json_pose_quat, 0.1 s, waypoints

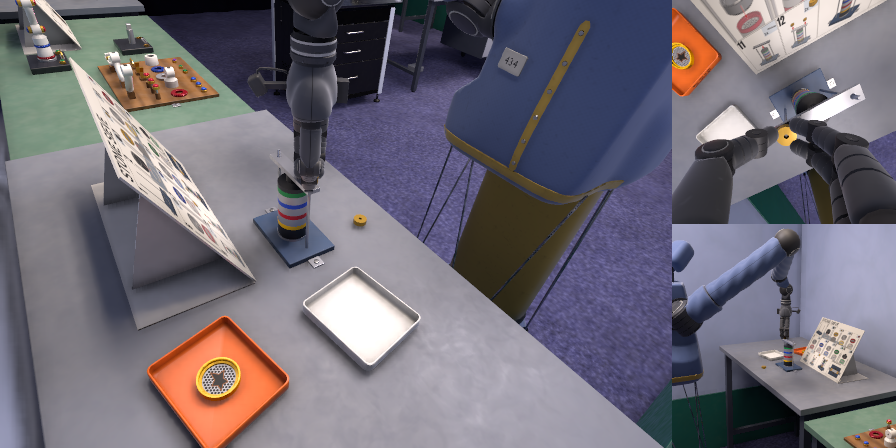R 683 -13 1001, -1 1 -100, -53 -85 0, 14, tips 0 -19 176, 15 16 177, -15 19 177. Base. Camera 968 431 1347, -47 -60 -65, -82 56 8
{"arm": {"position": [0.683, -0.013, 1.001], "rotation": [0.002, -0.961, 0.276, 0.005], "gripper": 0.014, "thumb": [0.000, -0.019, 0.176], "index": [0.015, 0.016, 0.177], "middle": [-0.015, 0.019, 0.177]}, "base": [0.000, 0.000, 0.000]}

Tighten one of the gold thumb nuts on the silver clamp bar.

{"arm": {"position": [0.682, -0.014, 1.000], "rotation": [-0.003, -0.782, 0.624, 0.004], "gripper": 0.000, "thumb": [0.000, -0.003, 0.170], "index": [0.015, 0.005, 0.173], "middle": [-0.015, 0.008, 0.173]}}
